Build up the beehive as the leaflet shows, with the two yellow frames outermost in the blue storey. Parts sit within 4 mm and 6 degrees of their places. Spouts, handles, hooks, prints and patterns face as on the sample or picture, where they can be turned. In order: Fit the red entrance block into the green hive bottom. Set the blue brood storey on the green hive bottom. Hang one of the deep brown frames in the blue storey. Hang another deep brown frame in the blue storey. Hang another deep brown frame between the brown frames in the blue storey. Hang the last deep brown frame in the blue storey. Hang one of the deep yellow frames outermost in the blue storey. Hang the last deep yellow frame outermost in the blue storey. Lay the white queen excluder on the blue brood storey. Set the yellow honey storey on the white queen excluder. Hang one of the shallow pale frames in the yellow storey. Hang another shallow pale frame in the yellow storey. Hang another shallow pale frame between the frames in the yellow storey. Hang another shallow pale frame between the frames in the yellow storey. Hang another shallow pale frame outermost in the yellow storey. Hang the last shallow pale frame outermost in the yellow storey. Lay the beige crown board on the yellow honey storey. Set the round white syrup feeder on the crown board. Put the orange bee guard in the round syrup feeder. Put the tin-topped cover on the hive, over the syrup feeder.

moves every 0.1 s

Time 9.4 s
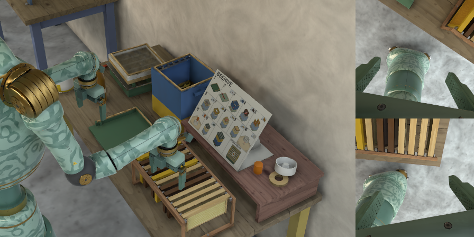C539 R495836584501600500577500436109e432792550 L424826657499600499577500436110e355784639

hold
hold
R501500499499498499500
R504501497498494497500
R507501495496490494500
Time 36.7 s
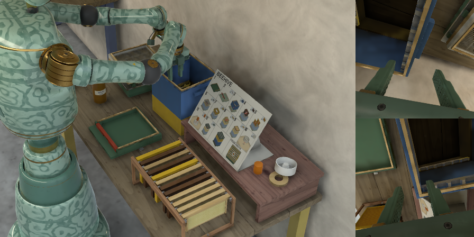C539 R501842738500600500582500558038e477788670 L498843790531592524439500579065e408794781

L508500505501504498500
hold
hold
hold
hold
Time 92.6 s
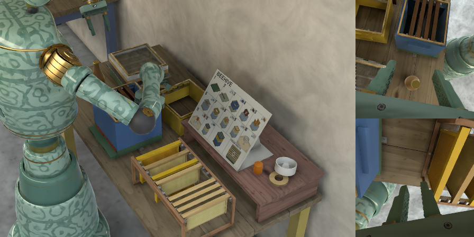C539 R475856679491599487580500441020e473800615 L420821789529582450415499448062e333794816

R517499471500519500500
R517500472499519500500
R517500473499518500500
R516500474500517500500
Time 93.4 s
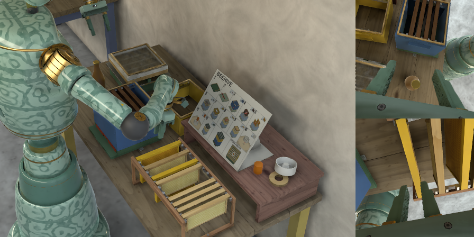C539 R485856662486599492552500415020e469792599 L420821789529582450415499448062e333794816

hold
hold
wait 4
R499506500
R499514501
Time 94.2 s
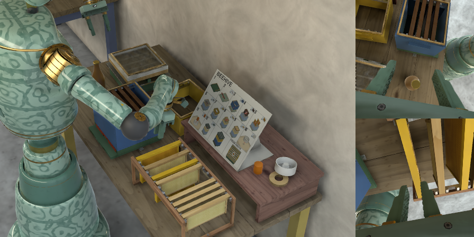C539 R485857662486599492553500415020e469792599 L420821789529582450415499448062e334794816

R500526501
R501534500499501499500
R500534500e493520506
R500527500
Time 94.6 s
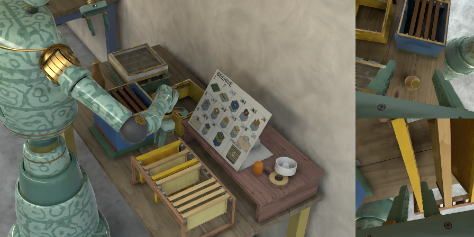C539 R485870663486599491552499415020e467799602 L420821789529582450415499448062e333794816

R500520500
R499514500
R499508500
hold
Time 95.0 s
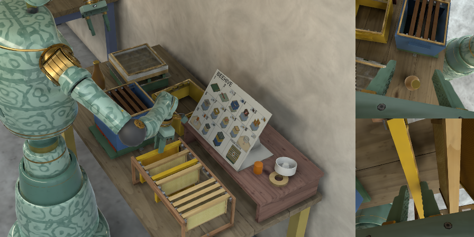C539 R485876663486599491552499414020e466802604 L420821789529582450415499448062e334794816

hold
R500499499500500500479
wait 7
R500499500
hold
hold
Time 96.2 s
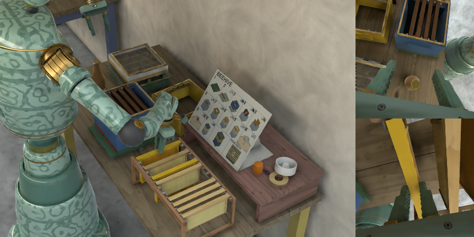C539 R485876663486599491552499414017e465802603 L420821789529582450415499448062e334794816

R500490500
R500480500
R501464500
R500451500
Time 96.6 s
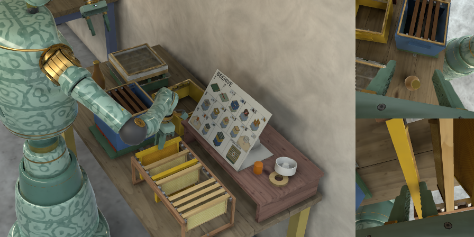C539 R485871663486599491552499414017e467799602 L420821789529582450415499448062e334794816

R500443500
R500441501
R500441501501499500500
R499442504501498500500
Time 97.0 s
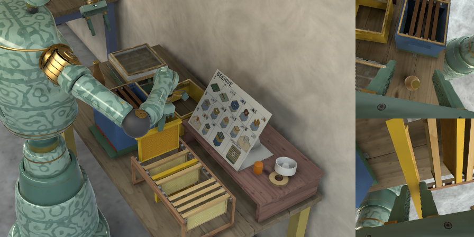C539 R485845663486599491552499415017e470787599 L420821789529582450415499448062e334794816

R496447512500493500500
R494453522500488500500
R493465530501484499500
R492477534501481499500
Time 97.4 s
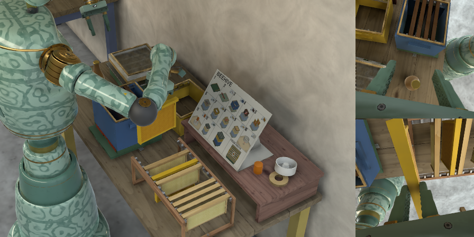C539 R483827670488599489565499424017e476781606 L420821789529582450415499448062e334794816

R491487534500480500500
R491492534500481500500
R491495534501481500500
R490497534501481500500
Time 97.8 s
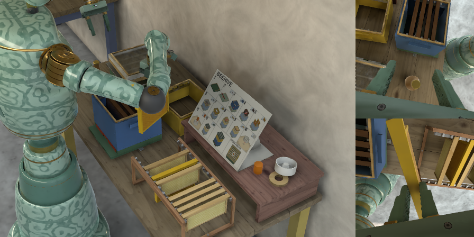C539 R479823685492599486583499445017e482781621 L420821789529582450415499448062e334794816

R490499534500481500500
R491499533500480500500
R491499534500480500500e504497536
R491500533500481500500e503496535
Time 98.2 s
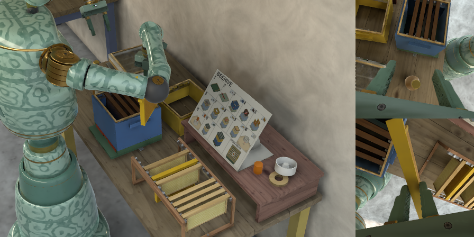C539 R476824699496599484596499471017e484781636 L420821789529582450415499448062e334794816

R491500533501481500500e500500535
R491502533501481500500e498501535
R491502533500481500500e497498534
R491503533500481500500
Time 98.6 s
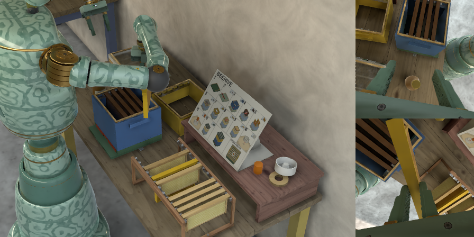C539 R472825713501599484600499499017e484781651 L420821789529582450415499448062e334794816

R491503534500481500500
R491505534500481500500
R491506533501481500500e489504532
R491506533501481500500
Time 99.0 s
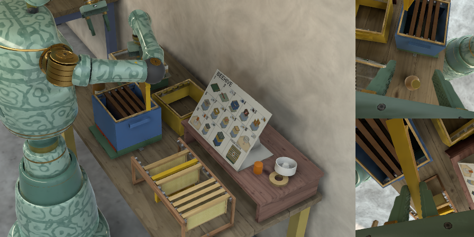C539 R468827727505599484596500526017e480783666 L420821789529582450415499448062e334794816

R491506532500481499500
R491507530500482500500
R494505523500486500500e488506520
R496503515501492500500e494500512
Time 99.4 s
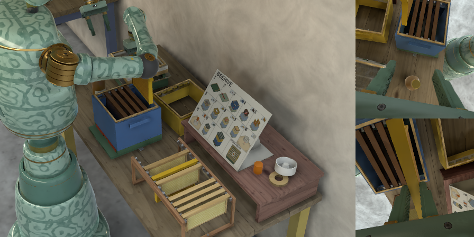C539 R465830740509599485587500550017e474786677 L420821789529582450415499448062e334794816

R498501507501496500500
hold
hold
R500498499
R500499499
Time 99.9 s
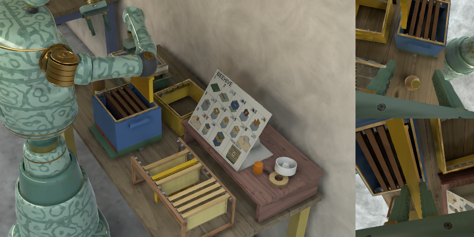C539 R465831741509599487585499553017e473786678 L420821789529582450415499448062e334794816

R500504499
R500512500
R499524500
R499534500501500500500
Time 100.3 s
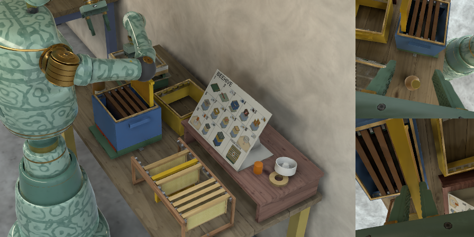C539 R465839742509599487585499553017e472791678 L420821789529582450415499448062e333794816

R499542499501501501500
R499545499501501501500e483536494
R498545500501500501500e482533495
R498541500
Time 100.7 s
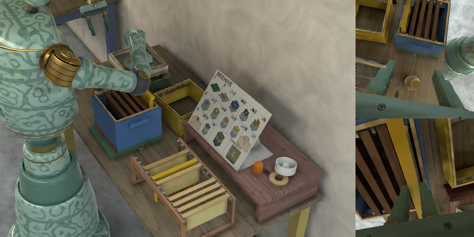C539 R465858742508599489585499552017e465805676 L420821789529582450415499448062e334794816

R499530499501500500500
R499519499
R500509498
R501505498
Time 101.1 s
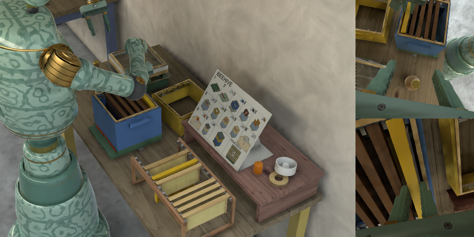C539 R465865741508599489585499552017e462810675 L420821789529582450415499448062e334794816

R501502499498500499500
R500502499496500498510
R500500499497500498504
hold
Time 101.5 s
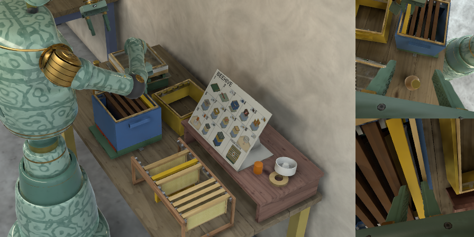C539 R465866741510598486585499552021e461809677 L420821789529582450415499448062e334794816

hold
R500500500
hold
hold
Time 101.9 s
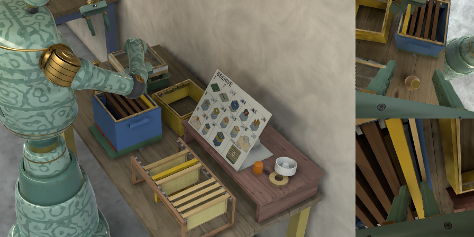C539 R465866741510598486585499552021e461809677 L420821789529582450415499448062e334794816

hold
hold
hold
hold
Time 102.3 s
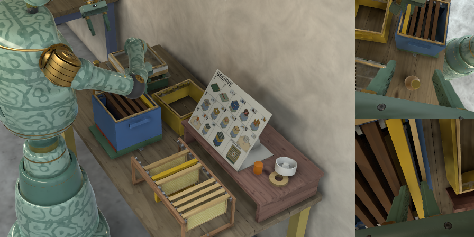C539 R465866741510598486585499552021e461809677 L420821789529582450415499448062e334794816

R499501500
hold
hold
hold
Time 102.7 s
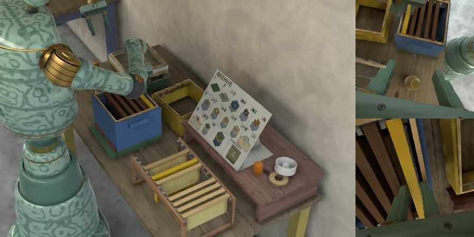C539 R465867741510598486585499552021e461809677 L420821789529582450415499448062e334794816

hold
hold
R500492498500501500500
R502484493500503500500
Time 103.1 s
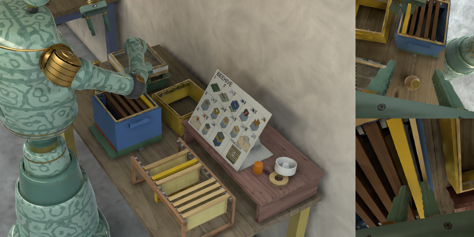C539 R465865741510598486586499551021e461809677 L420821789529582450415499448062e334794816

R507479481500508500500
R511480467500514500500
R514484458500518500500
R515490455499519500500
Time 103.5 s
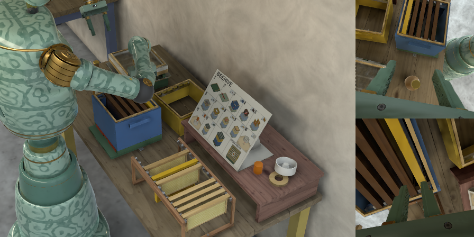C539 R470857727507599485594498533021e470806665 L420821789529582450415499448062e333794816

R515494454499519500500
R516497454500519500500e512496456
R516499454500520501500e508497455
R515499454500520501500e506495456
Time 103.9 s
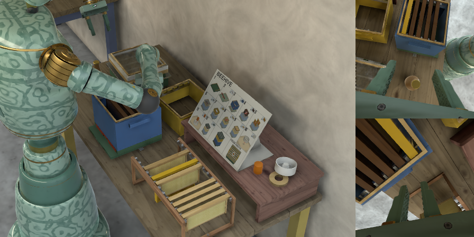C539 R476856708502599484600499505021e475803647 L420821789529582450415499448062e333794816

R514499455499519500500e505493457
R515500455499519500500e502493457
R515500455500519501500
R515500455500519500500
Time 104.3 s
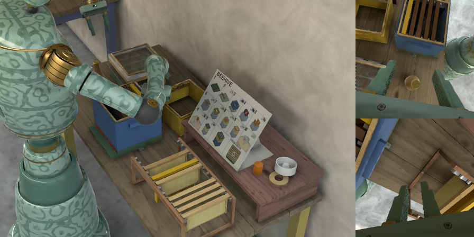C539 R482856689497599484598499478021e476801628 L420821789529582450415499448062e333794816

R514499456500519500500
R514500456499519500500
R515499456500519500500
R515500456500519500500
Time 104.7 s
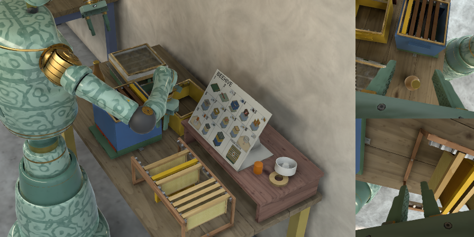C539 R489856671493599486588499452021e474795611 L420821789529582450415499448062e333794816

R515499455500519500500
R515500455500519500500
R515499456500519500500
R515500457500519500500
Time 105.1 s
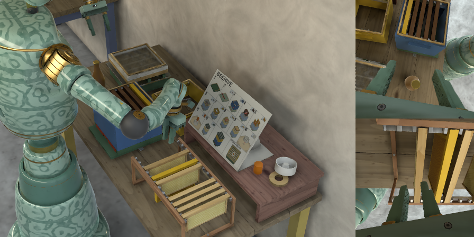C539 R495856652489599488571499430021e468789597 L420821789529582450415499448062e333794816

R515499457500518500500
R514500459500517500500
R511499469500513500500
R507500480500509500500
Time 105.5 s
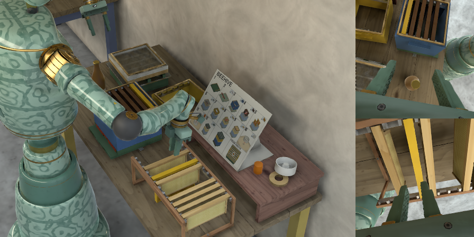C539 R500856638487599491554500416021e464782589 L420821789529582450415499448062e333794816

R503499491
hold
hold
hold
R500507500
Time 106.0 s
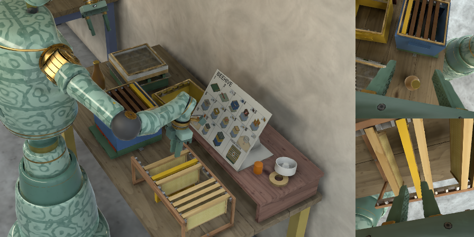C539 R501856636487599492552500415021e463781588 L420821789529582450415499448062e334794816

R500515500
R500526500
R500534501499500500500
R499534501
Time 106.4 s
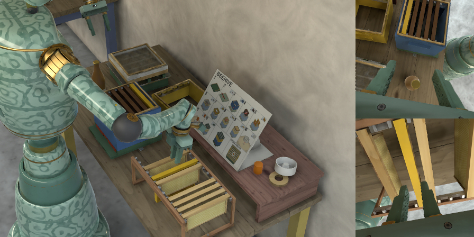C539 R501866636486599491552500415021e464786590 L420821789529582450415499448062e334794816

R500527500
R500520500
R500514500
R500508500
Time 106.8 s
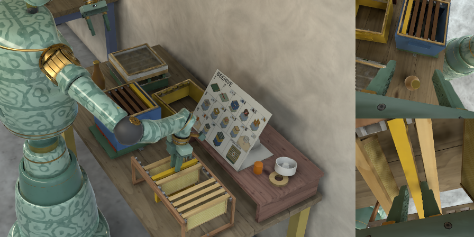C539 R501875637486599491552499415021e464791593 L420821789529582450415499448062e334794816

hold
hold
R499499500500500500479
hold
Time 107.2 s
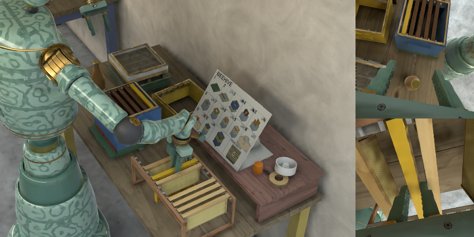C539 R501876637486599491552499415016e464792593 L420821789529582450415499448062e334794816

hold
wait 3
R500491500
R500480500
R501463500
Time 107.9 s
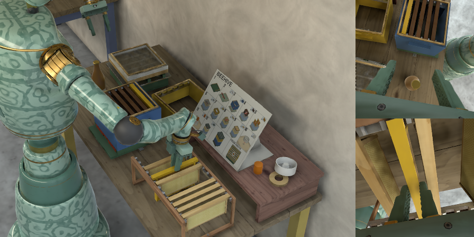C539 R501873636486599491552499415017e464790592 L420821789529582450415499448062e334794816

R500450501
R500442501
R499441500
R500443500
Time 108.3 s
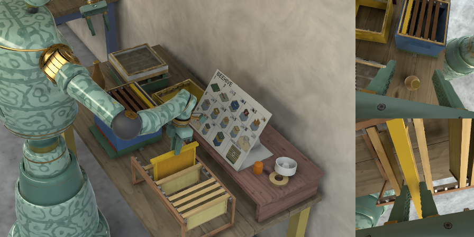C539 R501851636486599490552499415017e463780587 L420821789529582450415499448062e334794816

R499446502501499500500
R492456510501495500500
R484468520500490500500
R476481530500484500500
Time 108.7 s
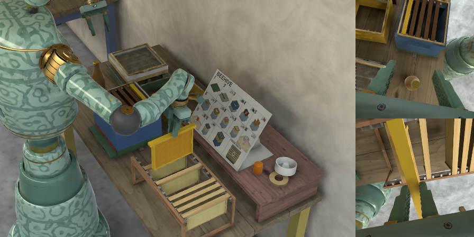C539 R497833640487599490558499419017e463775586 L420821789529582450415499448062e334794816

R472490536500481500500
R470495538501480500500
R469497537501481500500
R469499537500481500500
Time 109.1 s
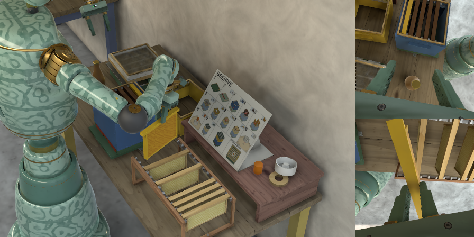C539 R486831655491599487578499438017e469779593 L420821789529582450415499448062e334794816

R469499538500480501500
R470499538501480501500
R469499537501481501500
R469499536500481500500e515513541
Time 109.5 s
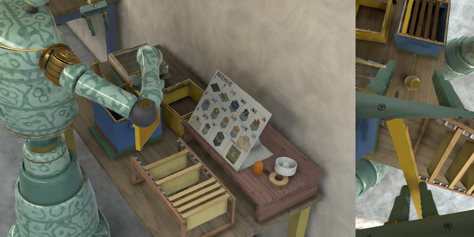C539 R475831669494599485591499459017e476784607 L420821789529582450415499448062e334794816

R469498537500480500500
R469499538501480501500
R470499537501481501500
R470498536500481500500
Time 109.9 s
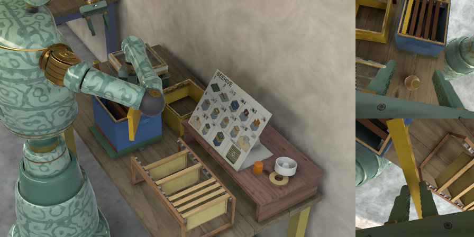C539 R460831687499599484600499490017e481788627 L420821789529582450415499448062e334794816

R469498537500481500500
R469498537500480500500
R470499537501480500500
R470499537501481500500e494497552
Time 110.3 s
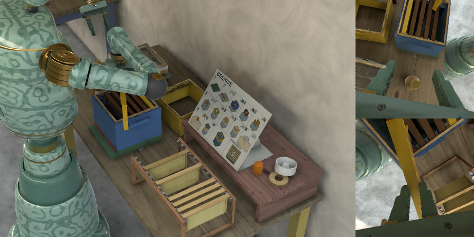C539 R448831702505599484598499519017e482788650 L420821789529582450415499448062e334794816

R470499537500481501500e491494552
R470498536500481501500
R472498534501482500500
R478498526501486500500
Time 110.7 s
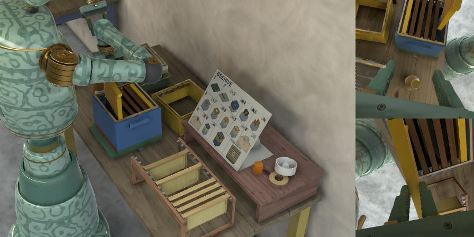C539 R435831717508599485589499545017e477786670 L420821789529582450415499448062e334794816

R486499517500491500500
R494499508500496500500
hold
R500498500
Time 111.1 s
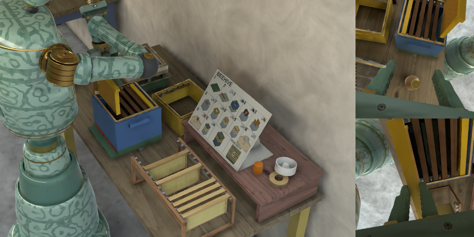C539 R432831722510599486585499552017e474786676 L420821789529582450415499448062e334794816

hold
R500499500
R500505499
R500512499e496516497
R500524499499500499500e493523496
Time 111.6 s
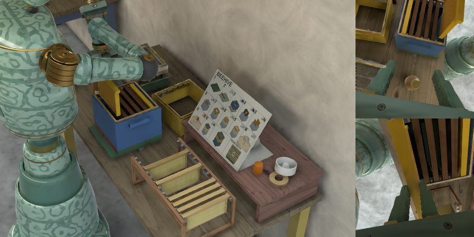C539 R432834722510599486585499552017e474789675 L420821789529582450415499448062e333794816

R499535499498500499500e492524496
R499542498498499499500e490528494
R500545498498500499500
R500544498498500499500
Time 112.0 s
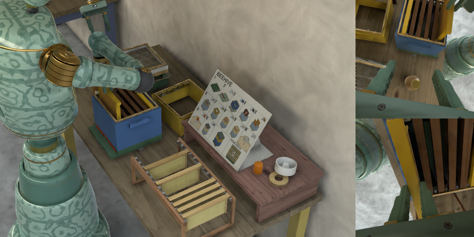C539 R432851722511598484585499552017e469802673 L420821789529582450415499448062e334794816

R499540498
R499530498e484525491
R500519499499500499500e488517494
R499510501e493509499
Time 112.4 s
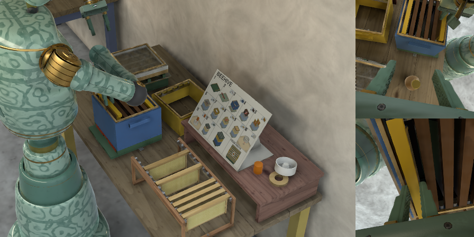C539 R432864721512598482585499552017e463812669 L420821789529582450415499448062e333794816

R498505502500500500500e496505500
R498502502502500502500e498505495
R500502500504500502510e499506490
R500501498503500502504
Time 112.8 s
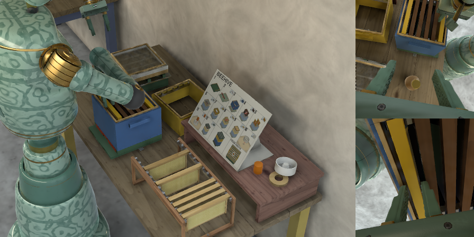C539 R432866722511598485585499552027e461815667 L420821789529582450415499448062e333794816

R500500499
hold
hold
hold
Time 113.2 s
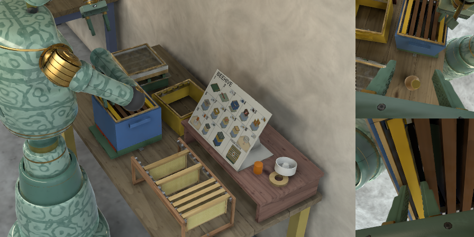C539 R432866722510599486585499552021e461816666 L420821789529582450415499448062e333794816

hold
hold
hold
hold
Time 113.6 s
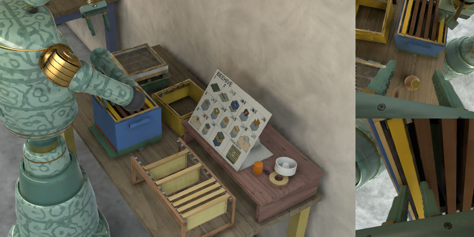C539 R432867722510598486585499552021e461816666 L420821789529582450415499448062e334794816

hold
hold
hold
hold
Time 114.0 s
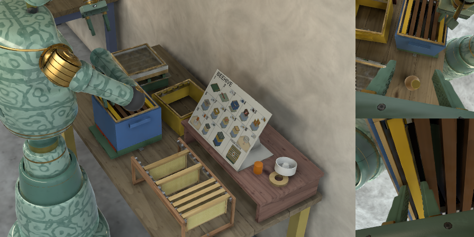C539 R432866722510598486585499552021e461816666 L420821789529582450415499448062e334794816

R501492498501500500500 L501506503502500501477
R505484495503500501500 L503514508504500502500
R518481485507500505500 L506526516508500504500
R529482475512500508500e515503440 L508536523511501506500
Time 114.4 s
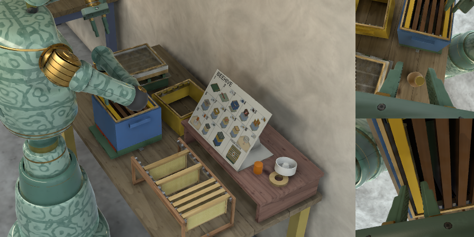C539 R433862720508599489585499553021e466813661 L420825792528584453415499448039e336796815

R536487468515500510500e507508422 L509542526513501508500
R539492465516500511500e498507416 L509544528513501508500
R540496464517501511500 L509545530514501508500
R540499465517501510500 L509545530514501508500
